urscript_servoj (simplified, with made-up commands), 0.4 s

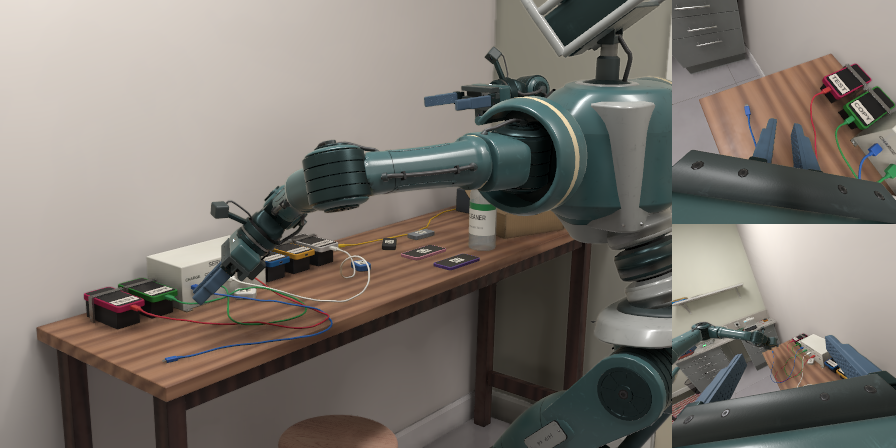R joints 34 26 -5 132 -97 68 -6, 410 -73 372, 38 92 -7, 92 -38 -5, 110. L joints 93 73 -114 106 -143 71 100, 500 493 91, 46 54 -71, 76 -65 0, 22. Torso joints 274. Base. Camera -687 1433 599, 66 -71 -25, -73 -68 0
right: servoj([0.5899, 0.4502, -0.0830, 2.2983, -1.6967, 1.1913, -0.1052])
right: rq_move(0)
left: servoj([1.6270, 1.2715, -1.9858, 1.8445, -2.4911, 1.2419, 1.7496])
left: rq_move(204)
set_torso([0.274])
set_base([0.000, 0.000, 0.0000])

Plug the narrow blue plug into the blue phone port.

left: servoj([1.5457, 1.2326, -1.9786, 1.7459, -2.4514, 1.3657, 1.9614])
set_base([0.000, 0.000, -0.0005])
